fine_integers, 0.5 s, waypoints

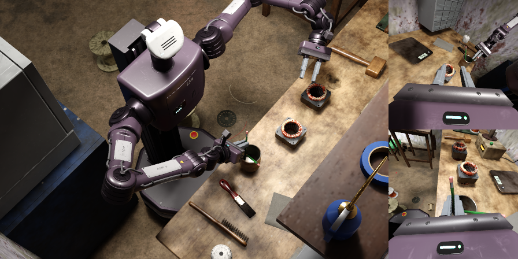R 381 46 116, 13 81 -57, 98 0 22, 6. L 432 354 253, 34 -84 -42, -83 -48 28, 34. Camera 855 -576 1698, -37 30 -88, 75 66 -9
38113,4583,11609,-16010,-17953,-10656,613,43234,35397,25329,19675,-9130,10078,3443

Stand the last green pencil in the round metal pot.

38124,4550,11496,-16023,-17957,-10642,1712,43247,35399,25322,19675,-9129,10081,3443
